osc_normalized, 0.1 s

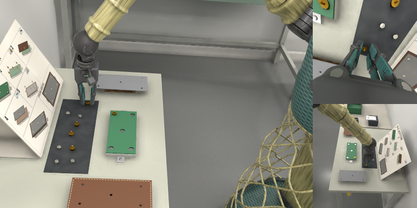R 805 -467 39, 0 -1 -100, 92 -40 0, 22. Base. Camera 1141 586 918, -40 -66 -63, -89 45 9

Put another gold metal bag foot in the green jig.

[0.001, 0.001, -0.022, 0.000, 0.000, 0.000, 0.61, 0.000, 0.000, 0.000]
